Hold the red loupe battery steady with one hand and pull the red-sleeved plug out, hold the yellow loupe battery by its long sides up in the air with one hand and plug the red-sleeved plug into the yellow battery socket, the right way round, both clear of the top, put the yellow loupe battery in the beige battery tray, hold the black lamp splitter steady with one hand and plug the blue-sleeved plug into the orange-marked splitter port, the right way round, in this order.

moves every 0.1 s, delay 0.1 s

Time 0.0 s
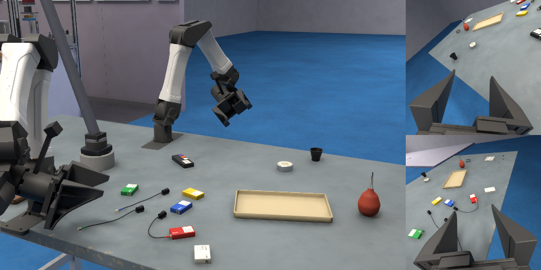C516 R454588457592538508506506400075 L530589622540534415419557485075

hold
R501501501497498501500 L499501496502502500500
R503502503494494503500 L498504490505506501496
R506504505488489504500 L495507483509511503500
R509506506482484506497 L493510476513515504497
R510507507478481506500 L492511474515517503500
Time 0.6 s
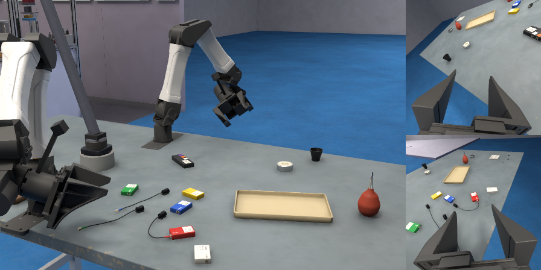C516 R456590459590542513516496401073 L528591617529541414416555498068

R509507506477480506500 L492512474517518502497
R509508505477479505500 L493513476518517502500
R509509505477479504500 L493512476519516501497
R508509504477478503500 L493512478519515499500
R508509503477478503496 L494511480520515497497
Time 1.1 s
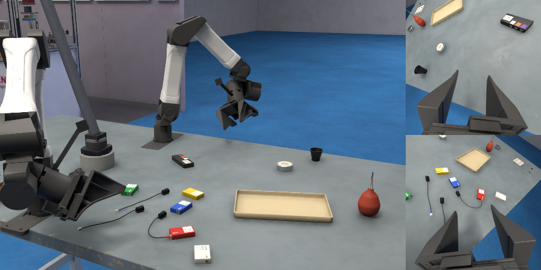C516 R460593464578557525551465421072 L524597604502566425419545538062

R508509501477478502500 L495509480520514495500
R507509502478478502500 L497507480520514493497
R507510500479478501500 L498505479519513492500
R508510499479477501500 L499504478519512490497
R508510499479477500500 L500500477518510487500
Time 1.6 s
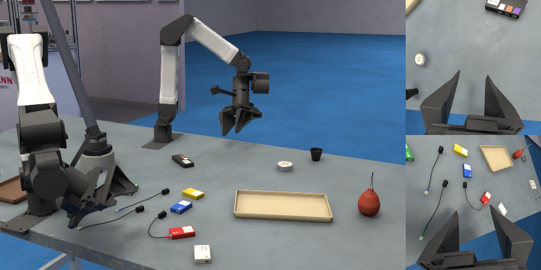C516 R462598466565569532575446463068 L521602594493587452436533569053

R508509498479477500497 L502497477517509485497
R508509497480476500500 L503493475515508483500
R509509496481476499500 L503491473513508482497
R510508496481476499500 L501486471511507481500
R511508497481475499500 L500482469508505480497
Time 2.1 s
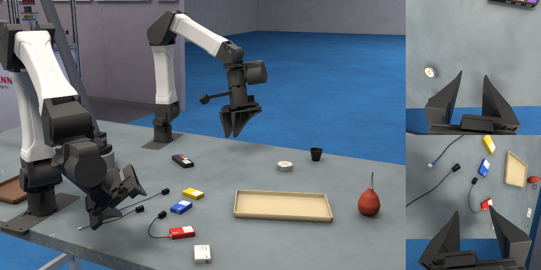C516 R465602466552579532580441514065 L522600582511597477456525586047

R512507496481474499500 L498478467505504479500
R512508494482474499496 L496476466503504478497
R513507493482475498500 L494473466500503478500
R514506494483475498500 L491469466498503479497
R514504495483474498500 L488467467495502480500
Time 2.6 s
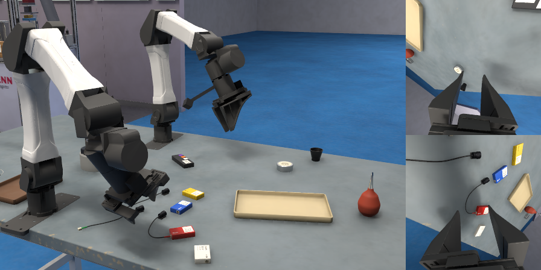C516 R470606465541587527561452562061 L519590566542589482472531591038

R516504494483473499500 L485466467493502481497
R516503495483473499500 L483465470492501483500
R517502495484474499497 L483464473490501485497
R518501496485474499500 L481463475489501486500
R520500497485473499500 L478463477488501487497
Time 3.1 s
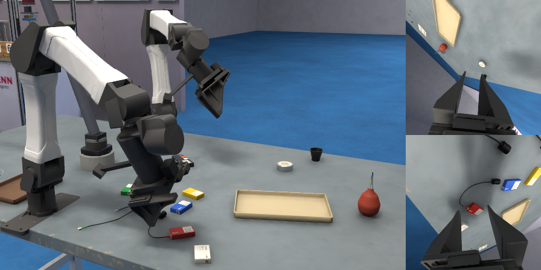C516 R478607463533593519524472593058 L512574552565570471487548587032

R520500499485473499500 L476462478487500488500
R521499500485473499500 L474462481486500489500
R519498500487477499500 L477466485487500491500
R516498500490482500497 L482473490489500493500
R511499499493488500497 L489481494492500496500
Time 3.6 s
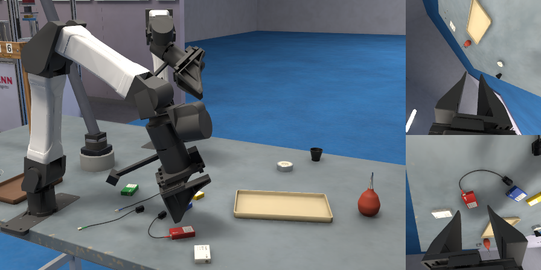C516 R487606463528595510482495598057 L500559542575551458498565576029

L495488497
hold
R502501500
hold
hold
R502501499
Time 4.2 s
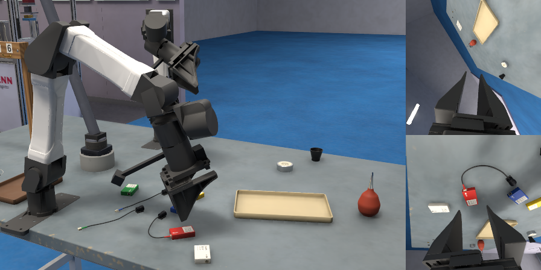C516 R489606463528596508474499597055 L498556541576547456500568573029

R504507499499499500500
R507514499
R508521499499499500500
R508526500499499500500
R506525501
R503520501
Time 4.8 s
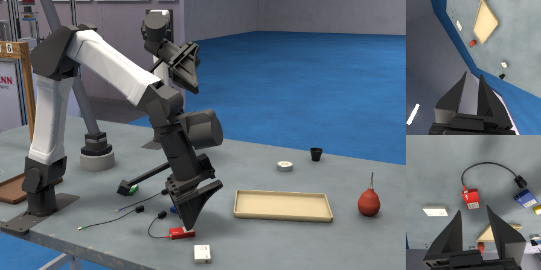C516 R492613462528596508473500596055 L498556541576547456500568573029

R501512500
hold
R500504500500500500489
hold
hold
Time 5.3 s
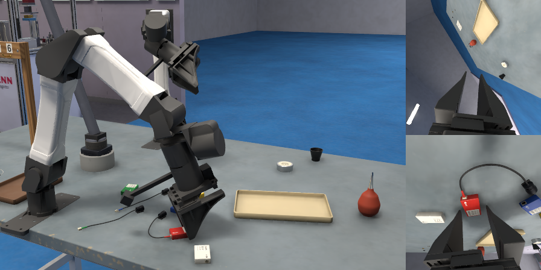C516 R492617463528595509473499596045 L498556541576547456500568573029

hold
R500504498499500501482
hold
R502504499498500500495
R501504498
hold
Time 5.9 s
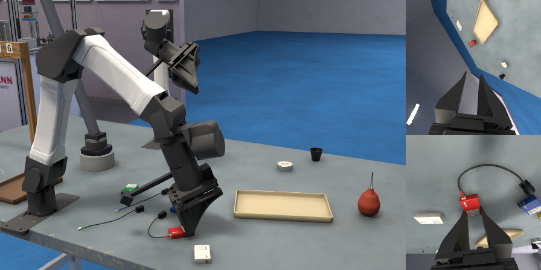C516 R492617463528596509473499596030 L498556541576547456500568573029

R501504498499500500490
hold
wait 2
R502495497
R503485497498501499500
R502472503500503498500
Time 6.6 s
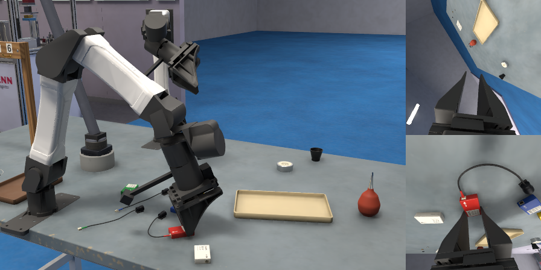C516 R492616463528596509473499596029 L498556541576547456500568573029

R500462509503507496500
R496456522506514495500
R493456533510520495500
R492455540513523496500
R493457541516525497500
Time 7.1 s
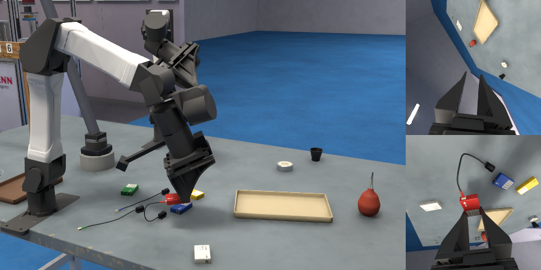C516 R490599473535593512494490599029 L498556541576547456500568573029

R495461540517525499500
R497464539517525501500
R500466538518524502500
R503469536518523504500
R506473533519523506500
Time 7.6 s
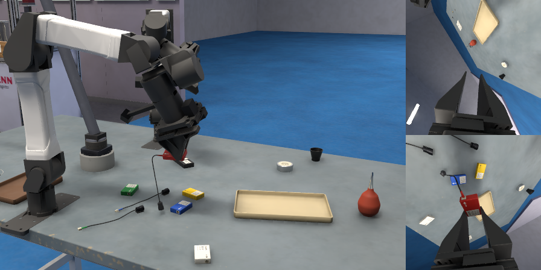C516 R488582491540589522535463586029 L498556541576547456500568573029

R509477531519523509500
R513481529518523511500
R517484529517522513500 L500497499
R519487527517521514500 L501500495500500500500
R522490525516521515500 L503503489
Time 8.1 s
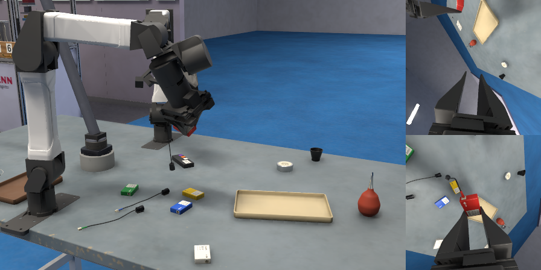C516 R494573506535588533571453552029 L499556541577547456500568573029

R524495524515521516500 L503506482
R526499524514520517500 L506507480
R529505523513520519500 L509507483500500500500
R531510522512520519500 L511507488
R528514519510518518500 L512507491
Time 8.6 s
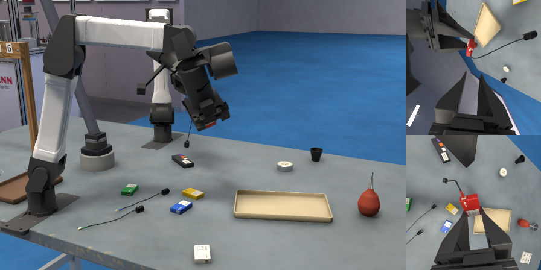C516 R506572517522588543595470512029 L501559534577548457499568574029

R522513515507514515500 L512508492
R514508509505508509500 L509508494
L507507495
L504505497
hold
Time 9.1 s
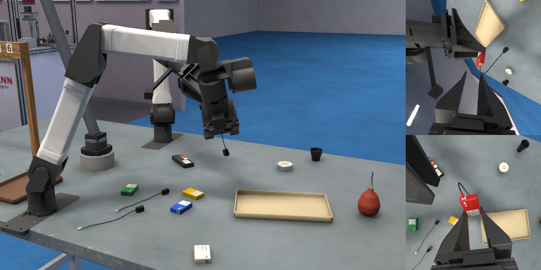C516 R513577521514587547599487494029 L506561531577547456500568573029

hold
hold
hold
hold
hold
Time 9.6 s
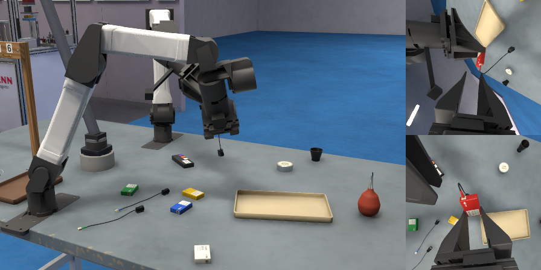C516 R513577521514587547599487494029 L506561531577547456499568573029

hold
hold
hold
hold
hold
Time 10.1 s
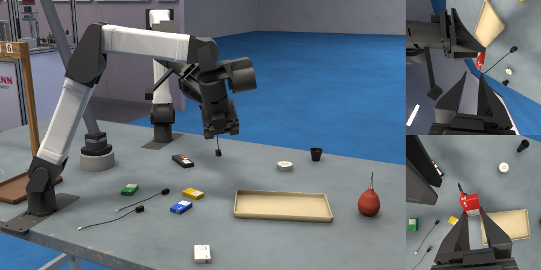C516 R513577521514587547599487494029 L506562531577547456499568573029

hold
hold
hold
hold
L505508499502501500500
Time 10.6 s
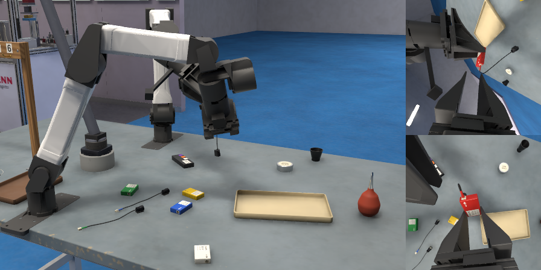C516 R513577521514587547599487494029 L506562531577547456499568573029

L510513498503501500500
R501499503 L513516498503502500500
L513516498502502500500
L510512499502501499500
L506509499
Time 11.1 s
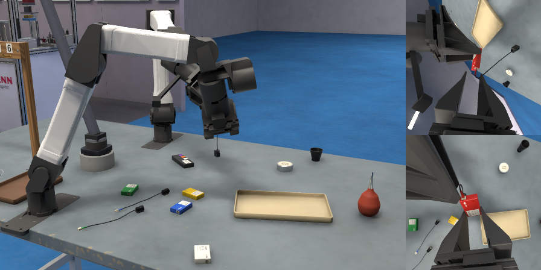C516 R513577521514587547599487495029 L511567530576548456501566575029

L503506499501501500500
hold
hold
hold
hold
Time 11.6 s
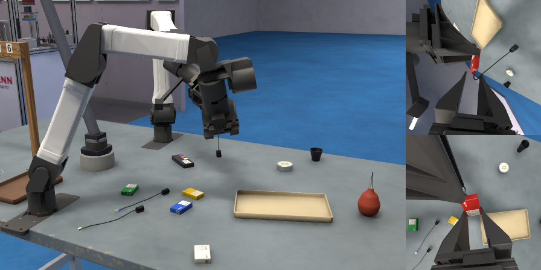C516 R513577521514587547599487495029 L512568530576548456502566575029

hold
hold
hold
L500504500501500500471
hold
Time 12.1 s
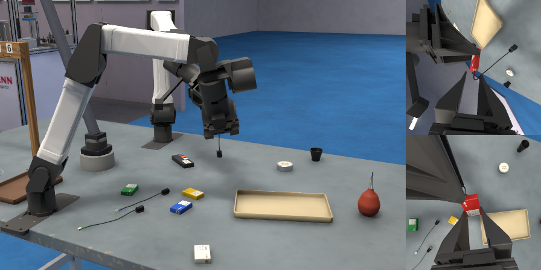C516 R513577521514587547599487495029 L512568530576548456502566575029

L502503501
hold
hold
hold
hold
